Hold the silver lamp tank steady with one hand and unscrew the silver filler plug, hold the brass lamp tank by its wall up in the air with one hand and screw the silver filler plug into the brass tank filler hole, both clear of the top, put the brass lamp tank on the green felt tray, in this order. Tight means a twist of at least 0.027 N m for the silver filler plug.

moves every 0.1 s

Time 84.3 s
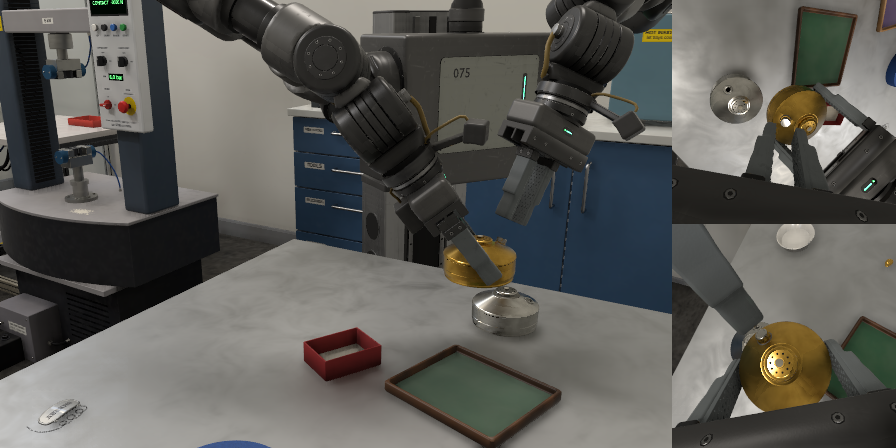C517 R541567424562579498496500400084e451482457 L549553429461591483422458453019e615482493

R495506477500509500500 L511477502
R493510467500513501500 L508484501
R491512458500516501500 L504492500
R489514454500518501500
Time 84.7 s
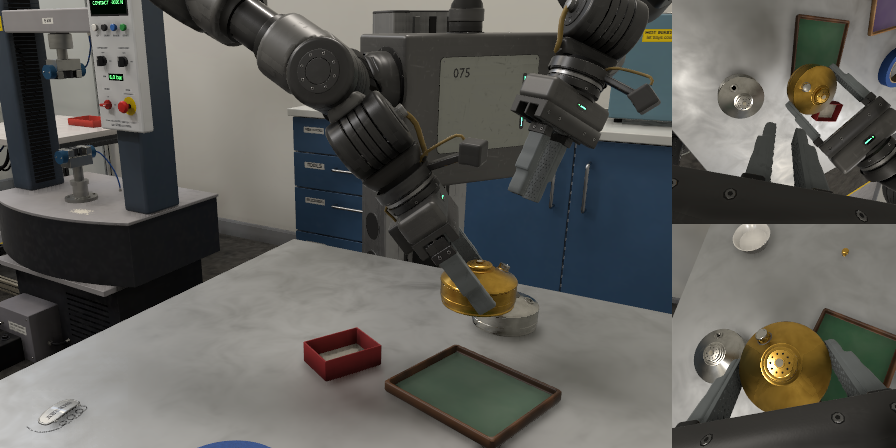C517 R538571410560579488479500402084e452485454 L552548429461591484422458453019e617477495

R489515455499518500500
R490516458499517499500
R492516467499514499500
R495516477499510499500
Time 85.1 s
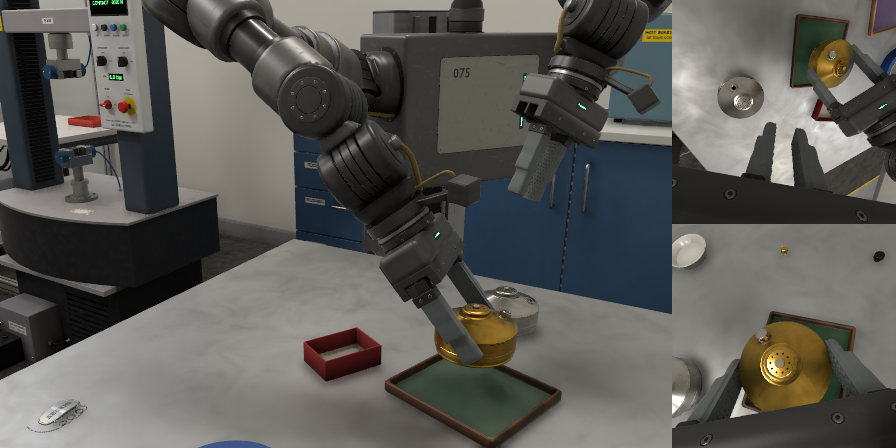C517 R534578395556579475459500409084e455489450 L552548429461591484422458453019e617477495

R497514487499506500500
R499510495
R500505499
hold
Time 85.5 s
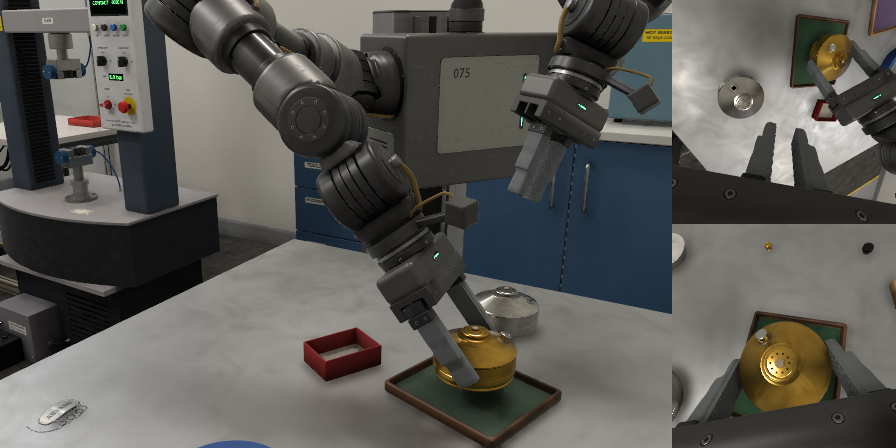C517 R534582393555579473456500410084e456492448 L552548429461591484422458453019e617477495

hold
R500499501
hold
R500501501
R500503501
R500507501
R500510501
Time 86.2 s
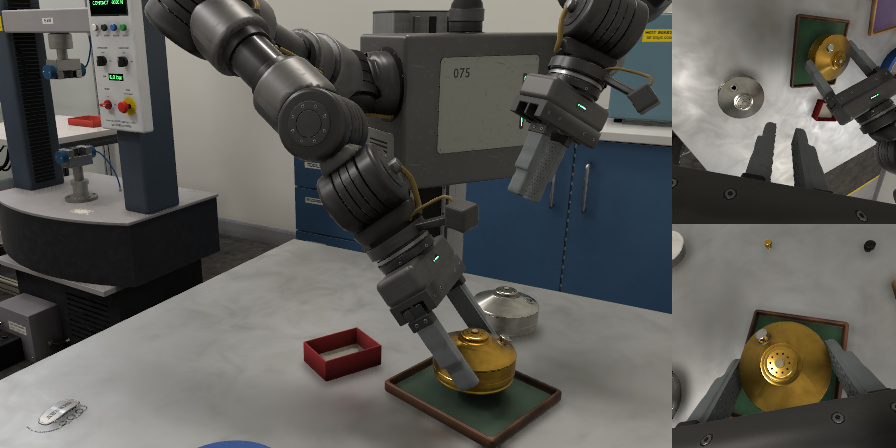C517 R534583393555579473456500410084e457493448 L552548429461591484422458453019e617477495

R500512501
R500510501
R500507501
R500504501
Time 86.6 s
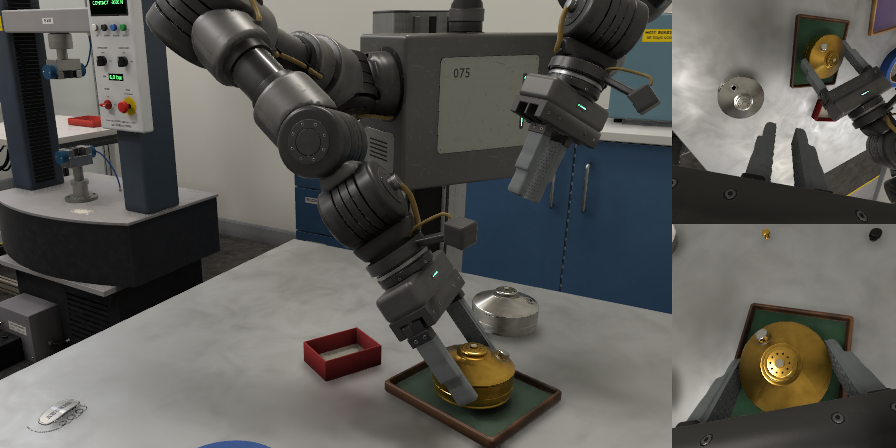C517 R534587393555579473456500410084e457495447 L552548429461591484422458453019e617477495

R500503500500500500513
hold
hold
hold
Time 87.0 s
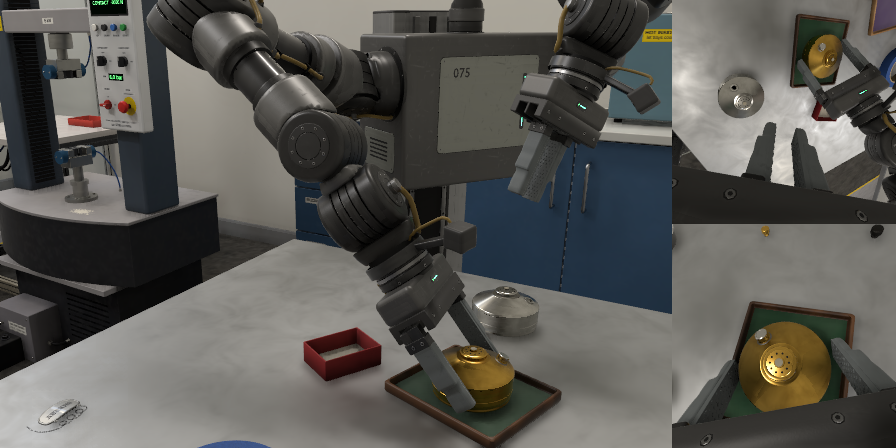C517 R534588393555579473456500410097e457496446 L552548429461591484422458453019e617477495

hold
hold
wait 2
R498493501
R495484503500500500511
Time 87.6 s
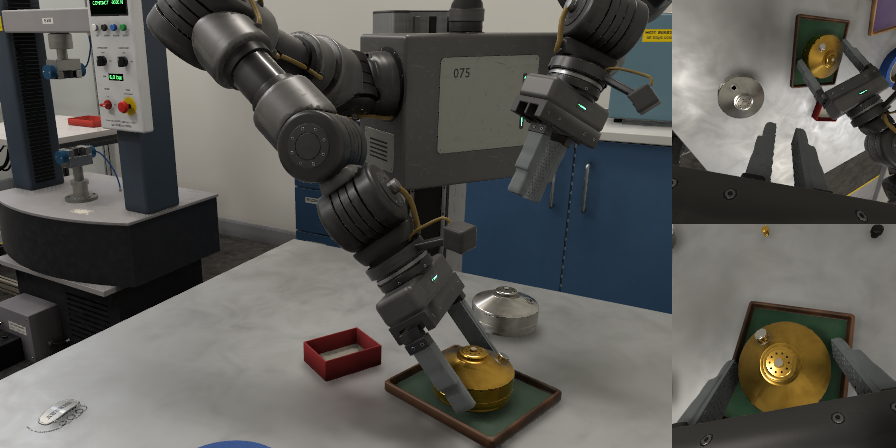C517 R534587393555579473456500410097e457495447 L552548429461591484422458453019e617477495

R490470505
R487460507500500500513
R485454508
R486455508
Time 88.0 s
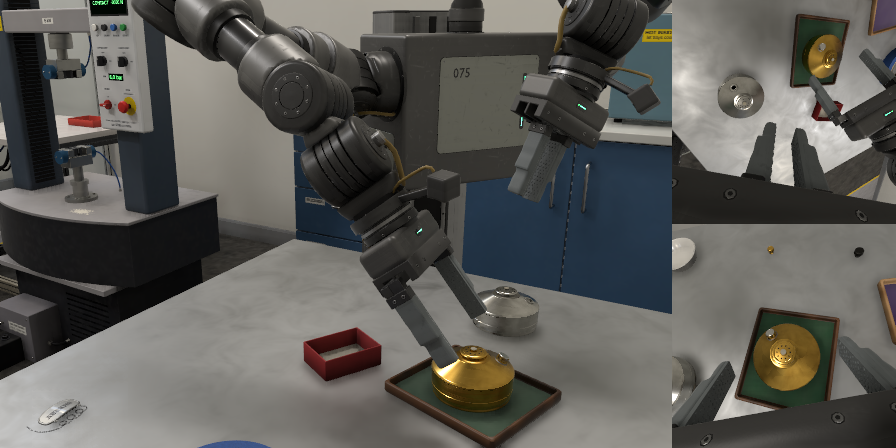C517 R529574396556578472456499410110e450489454 L552548429461591484422458453019e617477495

R488464506
R492475504
R496488502
hold
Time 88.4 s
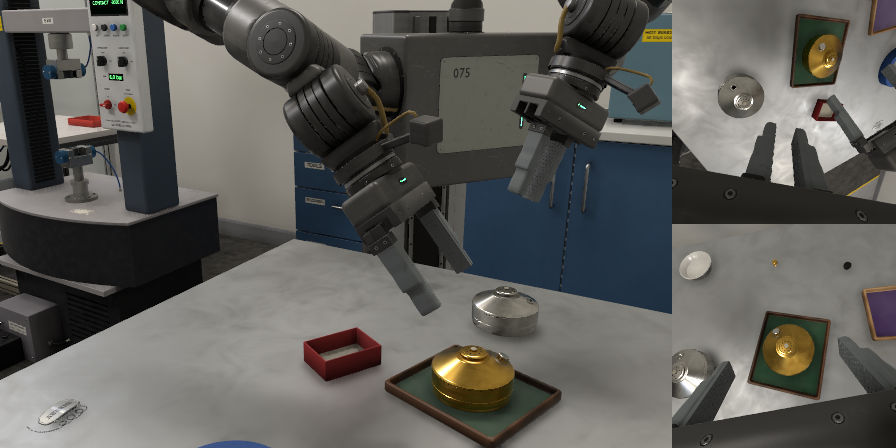C517 R525563398556578473456500410110e446484459 L552548429461591484422458453019e617477495

hold
hold
hold
hold
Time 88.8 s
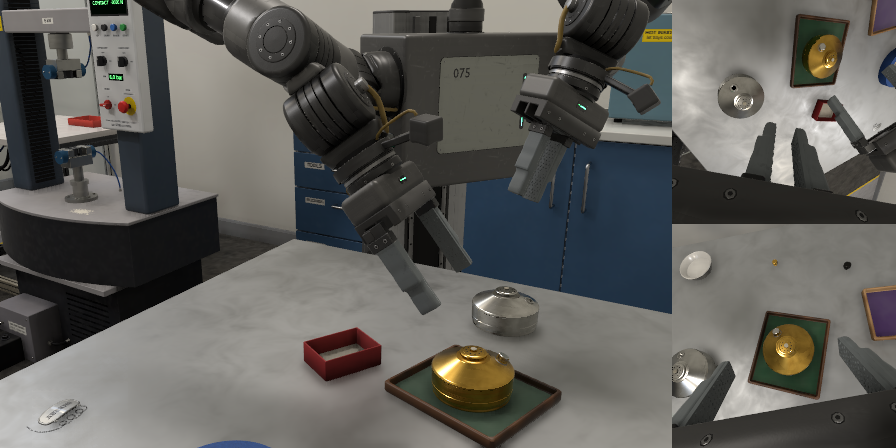C517 R525563398555579473456500410110e446484459 L552548429461591484422458453019e617477495

hold
hold
hold
hold
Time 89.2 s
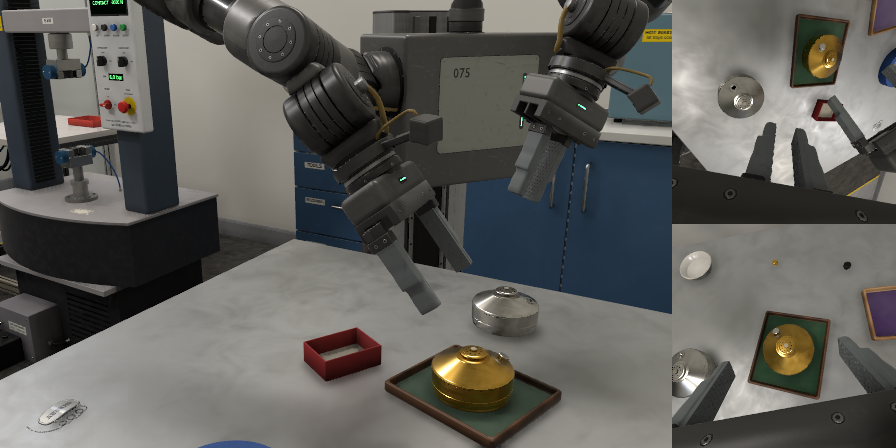C517 R525563398555579473456500410110e446484459 L552548429461591484422458453019e617477495

done
